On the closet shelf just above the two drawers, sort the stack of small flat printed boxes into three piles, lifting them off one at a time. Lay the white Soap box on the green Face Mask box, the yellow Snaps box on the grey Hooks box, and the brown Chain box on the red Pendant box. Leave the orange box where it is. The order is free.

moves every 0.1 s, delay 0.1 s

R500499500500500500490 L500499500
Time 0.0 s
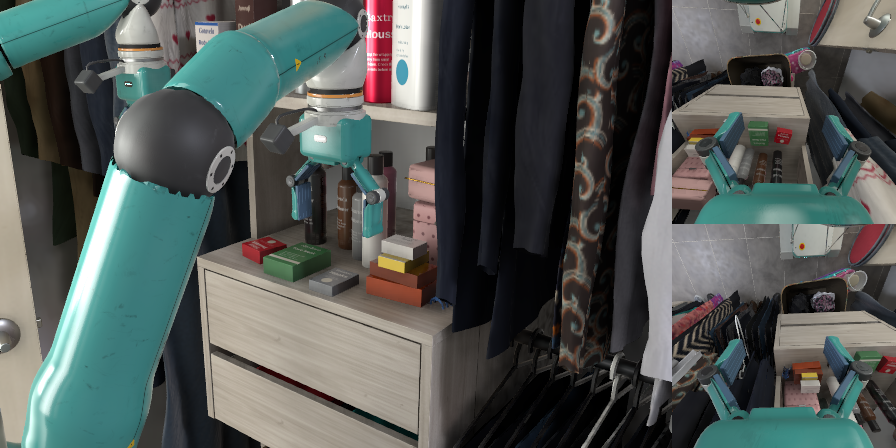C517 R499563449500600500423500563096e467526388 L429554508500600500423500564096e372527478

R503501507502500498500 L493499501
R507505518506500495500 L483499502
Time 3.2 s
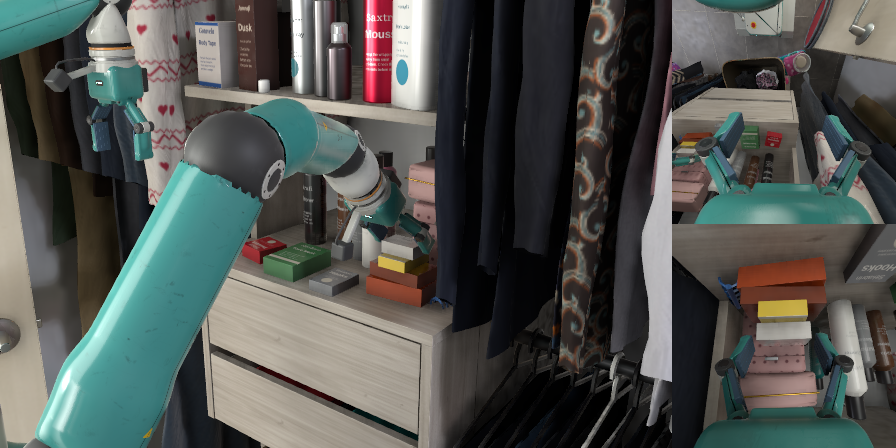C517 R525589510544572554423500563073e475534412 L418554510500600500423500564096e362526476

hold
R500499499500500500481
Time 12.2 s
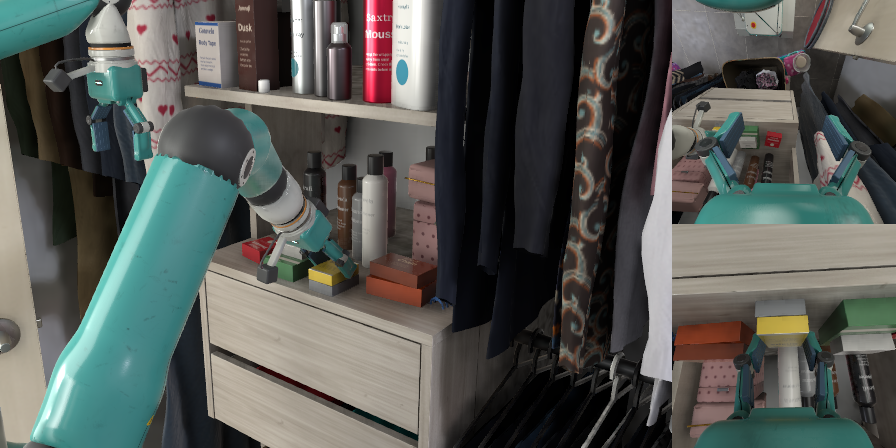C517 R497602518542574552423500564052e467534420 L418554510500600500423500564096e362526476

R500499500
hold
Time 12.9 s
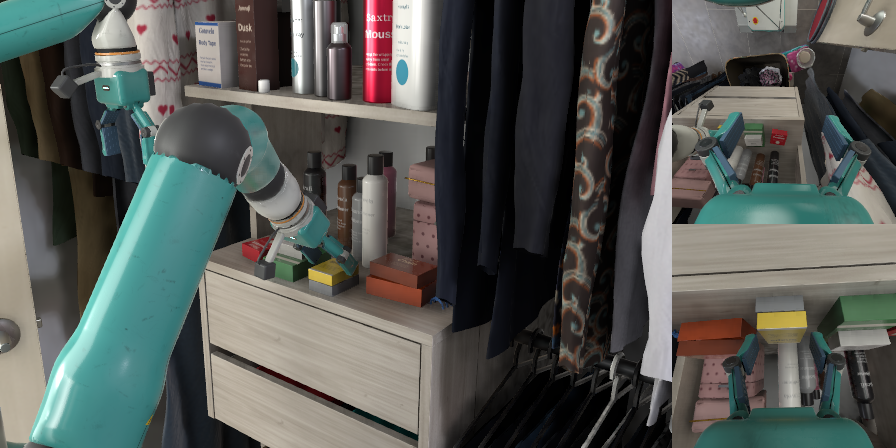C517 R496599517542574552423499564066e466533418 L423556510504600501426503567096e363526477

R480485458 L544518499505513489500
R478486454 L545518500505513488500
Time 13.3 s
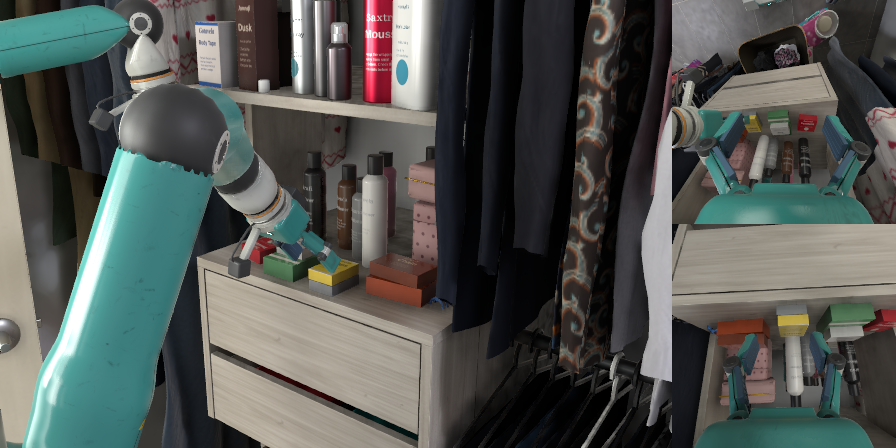C517 R488592500543574552423499564066e463526401 L442565510520598505441508580096e367526478

R479487457 L547519500504513487500
R481489461 L546519500504513487500
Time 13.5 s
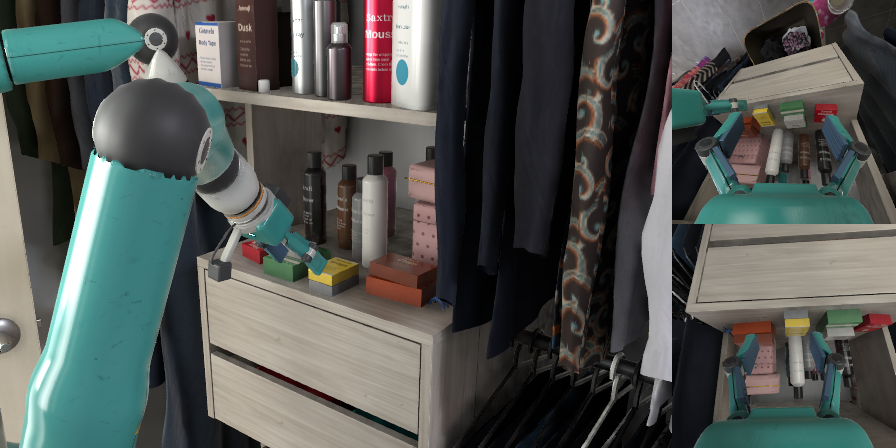C517 R484589490543574552423499564066e461525391 L452569511529595505451511586096e370527479

R484490467 L546519500505514488500
R487492474 L546519500505514488500
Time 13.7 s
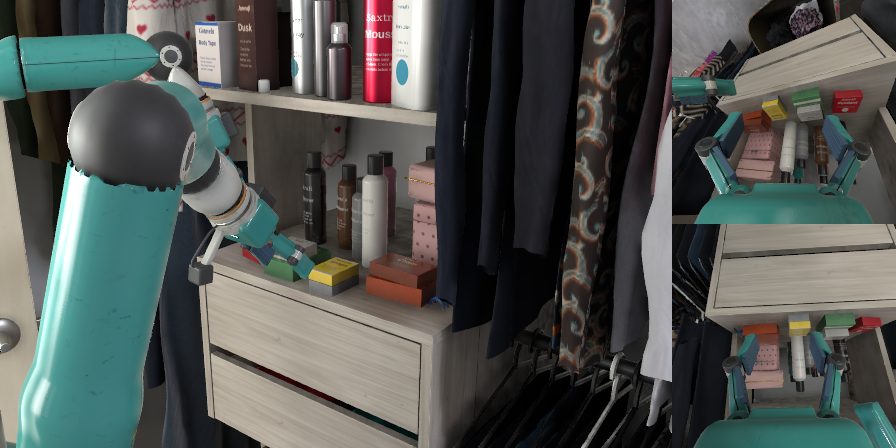C517 R479587481543574552423499564066e460524382 L462573511538592505460512591096e374528480

R493495485 L546519500504513487500
L546519501504513487500
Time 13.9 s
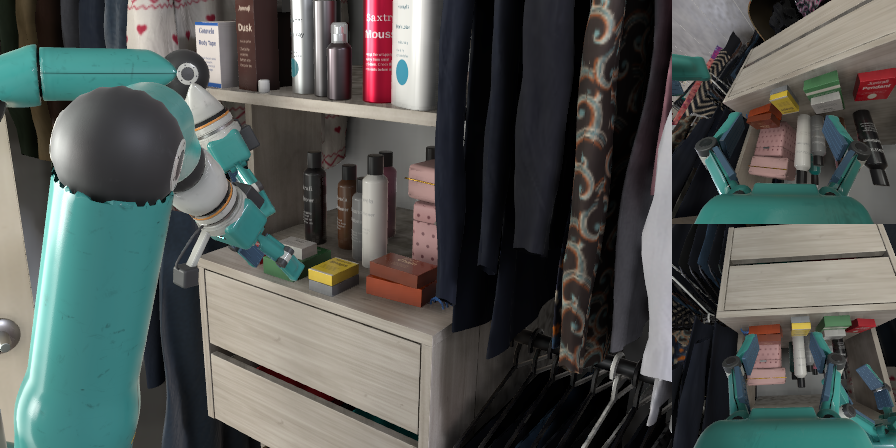C517 R477585475543574552423499564066e460525376 L472578511546589503471511595096e379530481

L546518501504513487500
L546518501504513487500
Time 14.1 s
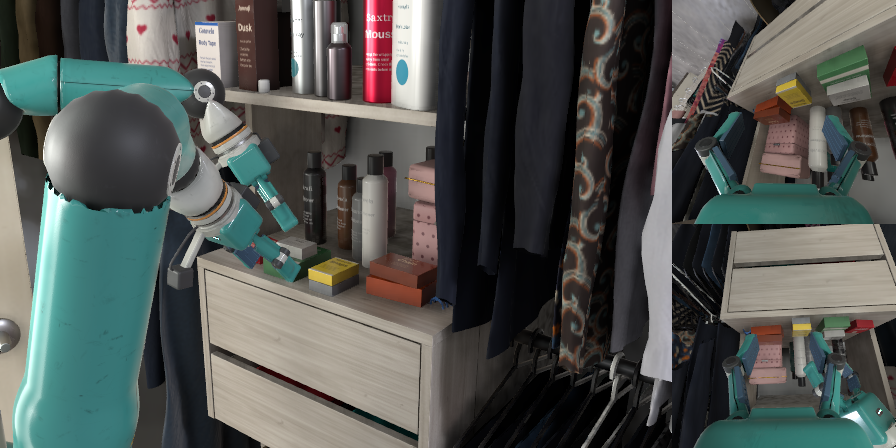C517 R476585474542574552423499564066e460525374 L482582511554584501482511598096e384532483

L546516501505514488500
L546515502505514488500
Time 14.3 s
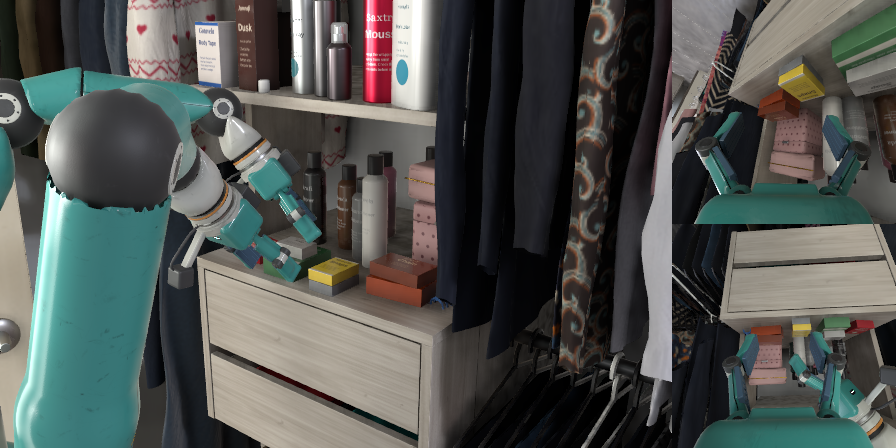C517 R476585474542574552423500564066e460525375 L492586511561579498492509599096e390535486

L543513503503512489500
L539510503503511491500
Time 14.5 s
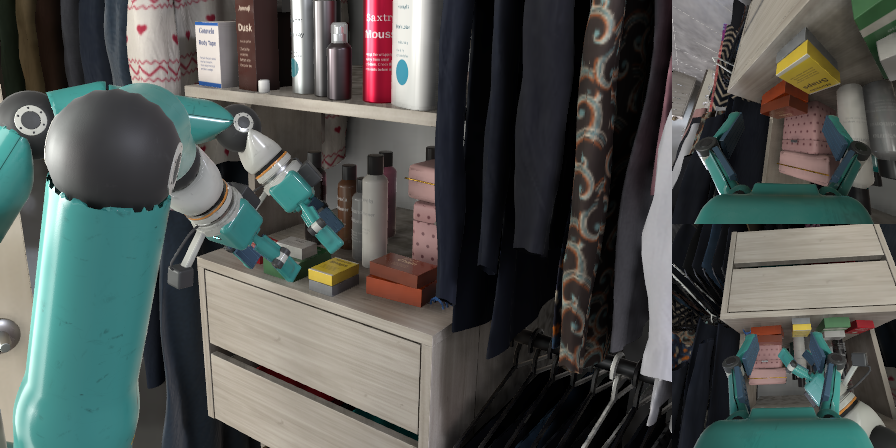C517 R476585474542574552423500564066e460525375 L502590512567574493504505600096e397540488

L534507502503510492500
L527505502502508493500
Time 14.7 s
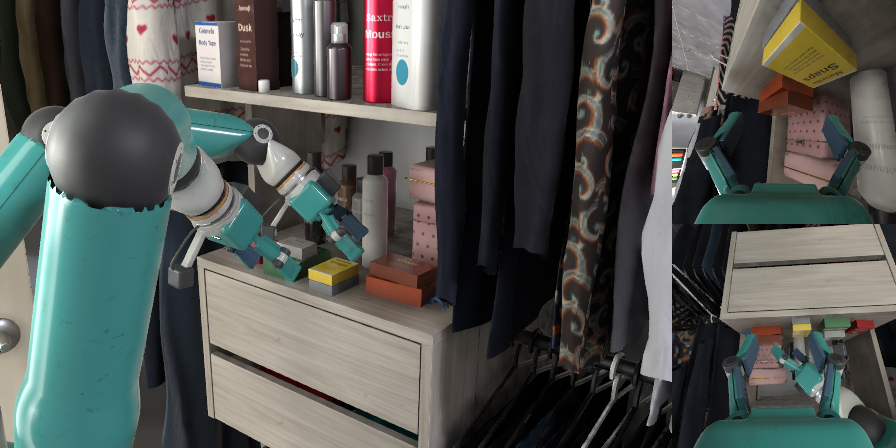C517 R476585474542574552423500564066e460525375 L511593512571570489512503599096e404546490

L515502502
L505499501
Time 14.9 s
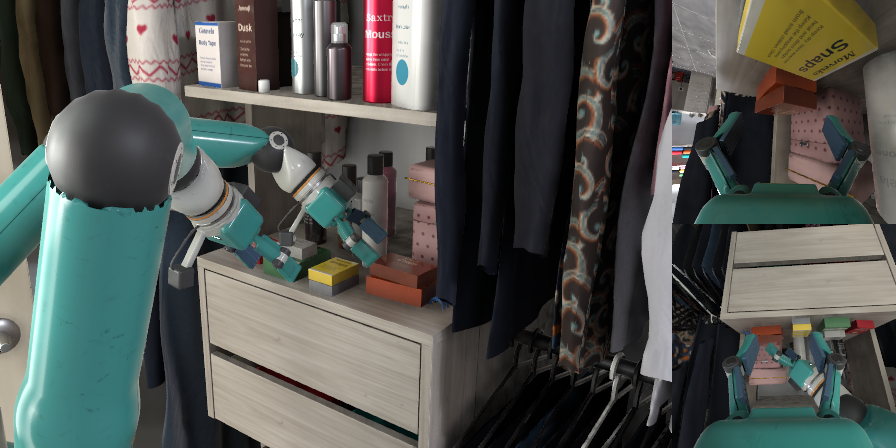C517 R476585474542574552423500564066e460525375 L517594513573567486519500598096e409551491

hold
hold
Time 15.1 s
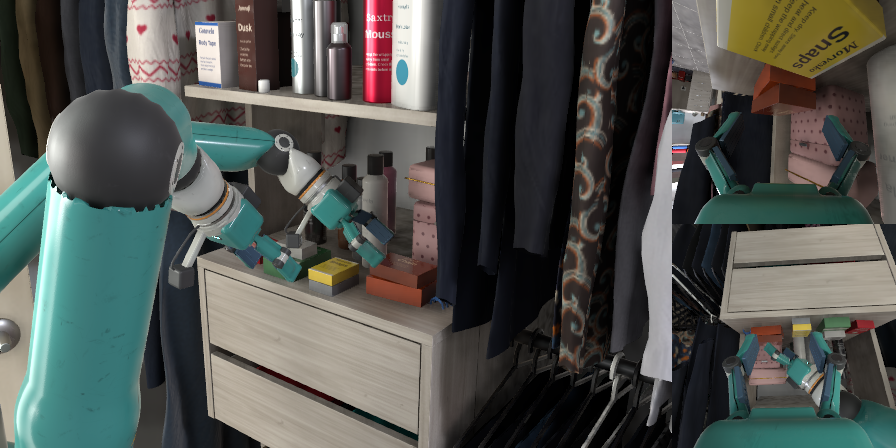C517 R476585474542574552423500564066e460525375 L518594513574566485520500598096e410552492

L508505498501500501500
L516512497501501503492
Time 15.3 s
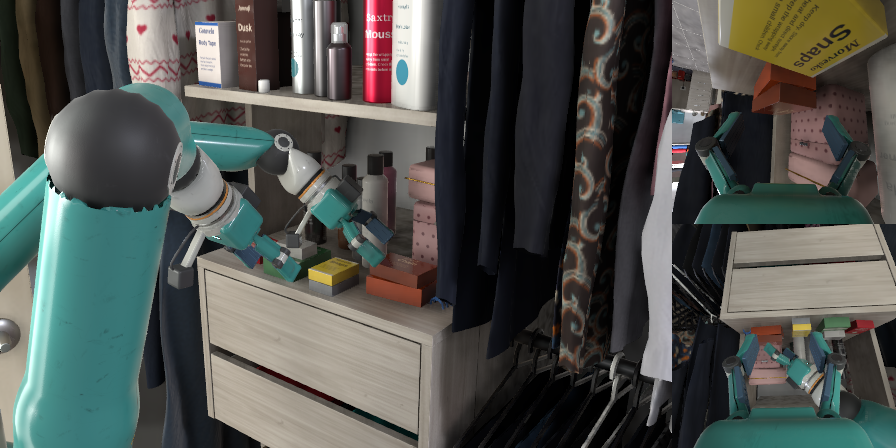C517 R476585474542574552423500564066e460525375 L518594513574566485519500598096e410552492

R500499499 L518514495501501503500
L514510496501500502460
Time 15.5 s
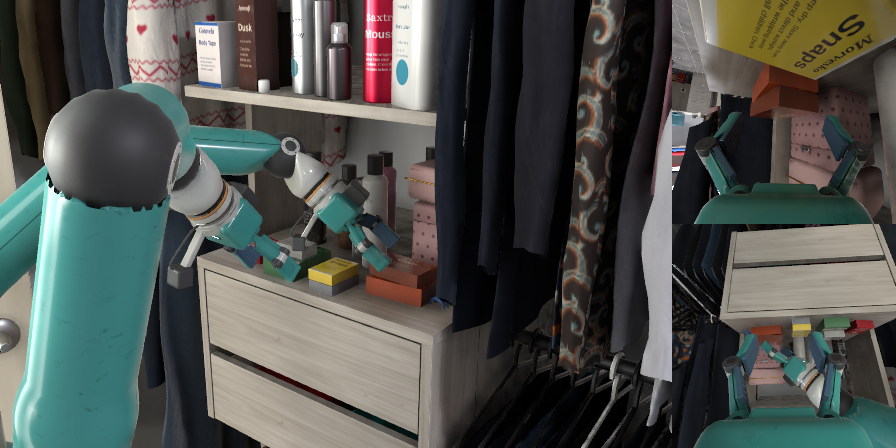C517 R476585474542574552423500564066e460525375 L522597513572567485520500598096e414556491

L506503498500500501460
L501499499500500501460
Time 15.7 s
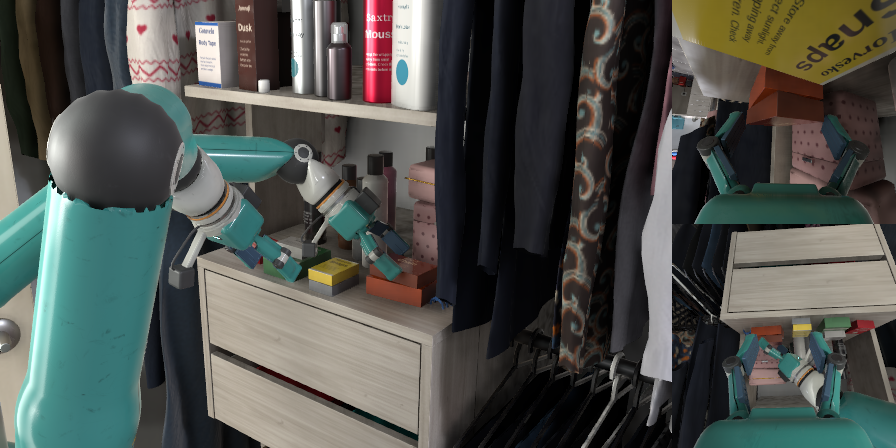C517 R476585474542575552423499564066e460525375 L525600512571569486520499598090e418559491

L498498500
L498498500500500500500
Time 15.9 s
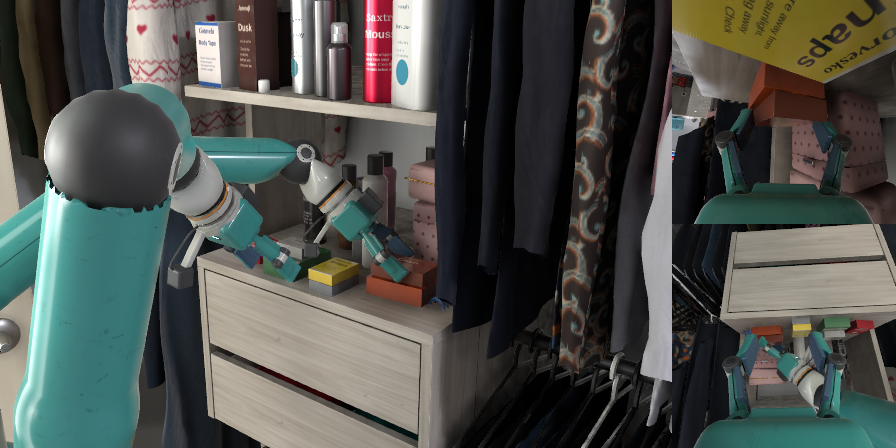C517 R476585474542574552423500564066e460525375 L525599512571569486520500598069e419560490

hold
hold
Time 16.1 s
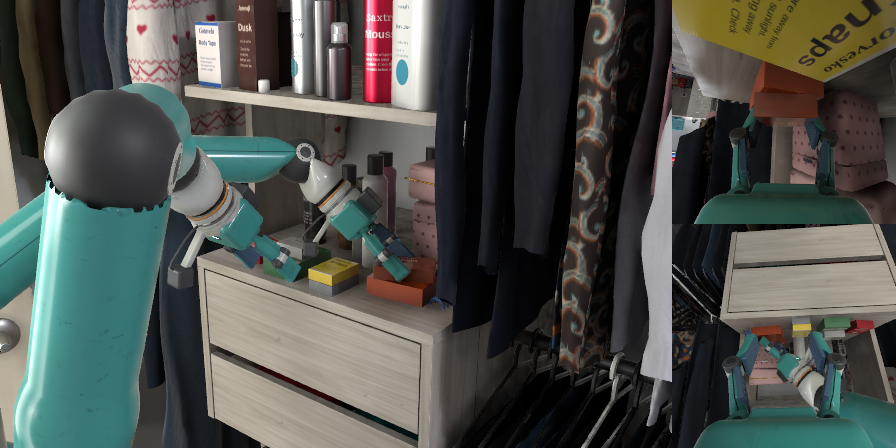C517 R476585474542574552423499564066e460525375 L525599512571569486520500598055e418560490

hold
hold
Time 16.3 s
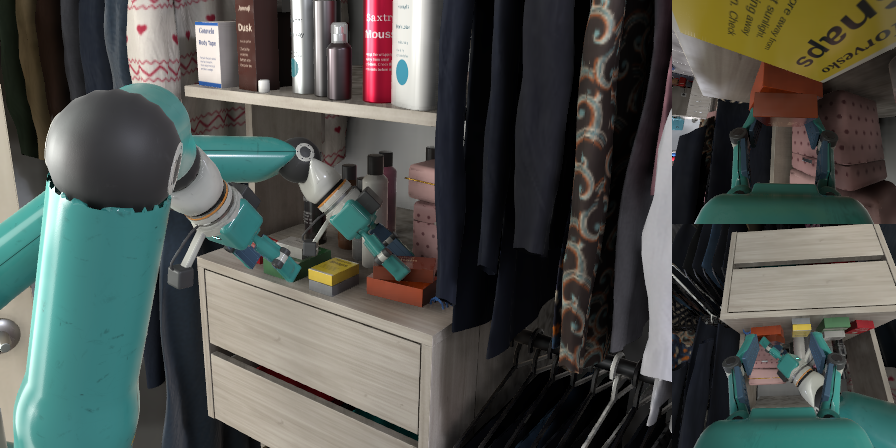C517 R476585474542574552423500564066e460525375 L525599512571569486520500598055e418560491

L499492499
L496486499500499500500
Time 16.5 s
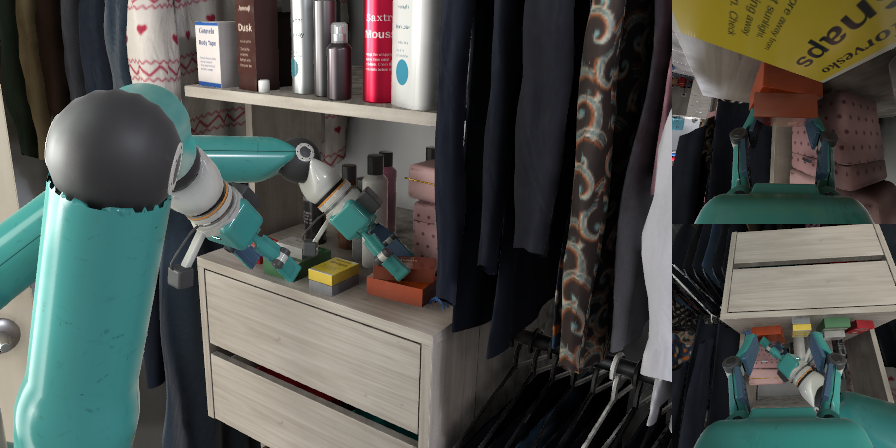C517 R476585474542574552423499564066e460525375 L525599512571569486520500598055e418560491

L484484505500495500500
L471487512500490500500
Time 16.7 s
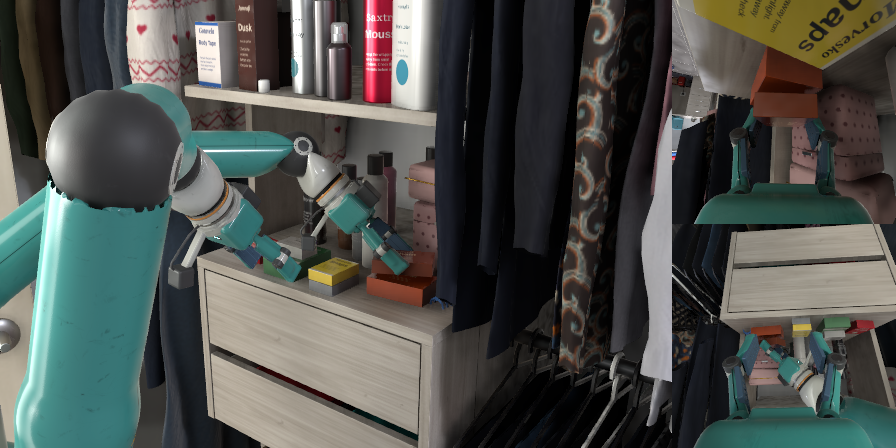C517 R476585474542575552423499564066e460525375 L524596512571569487519500598055e418559490

L461489519500486500500
L456491522500483500500
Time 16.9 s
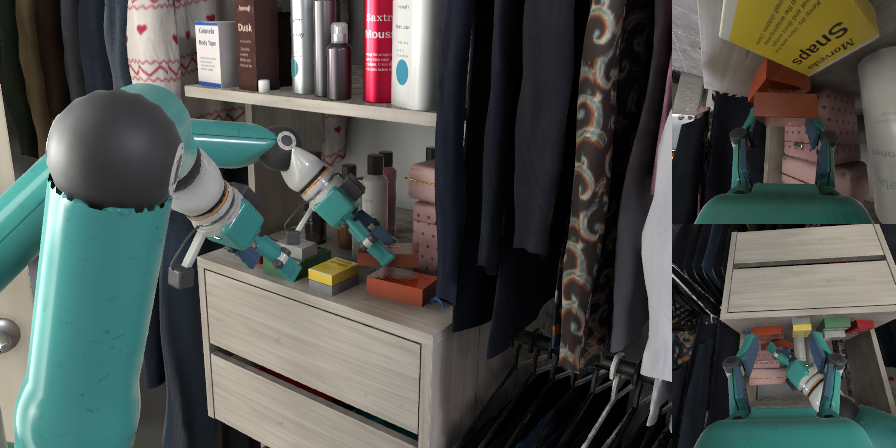C517 R476585474542574552423499564066e460525375 L516594515572569493510500600055e411552490

L456491523500482501500
L456492525500483501500
